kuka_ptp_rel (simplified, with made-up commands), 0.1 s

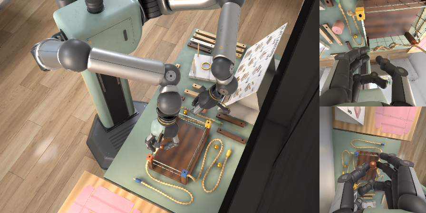R joints 133 -4 -131 75 -75 45 -67, 592 -64 334, 5 -21 -98, -74 -66 11, 11, tips 0 -15 145, 23 24 147, 0 14 148, -23 -21 97. L joints 117 35 -122 95 -69 48 -100, 489 165 230, -36 -29 -89, 38 -91 14, 14, tips 0 16 145, 23 -19 147, 0 -16 147, -23 22 98. Torso joints 720. Base. Camera 1058 -305 1442, -46 25 -85, 55 83 -6

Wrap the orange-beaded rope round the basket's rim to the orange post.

R: PTP_REL {A1 -2.12, A2 5.06, A3 4.67, A4 3.08, A5 1.61, A6 -3.62, A7 8.81}
R: GRIP(0.0)
L: PTP_REL {A1 -0.02, A2 -0.05, A3 -0.03, A4 -0.09, A5 -0.01, A6 0.04, A7 -0.05}
L: GRIP(14.4)
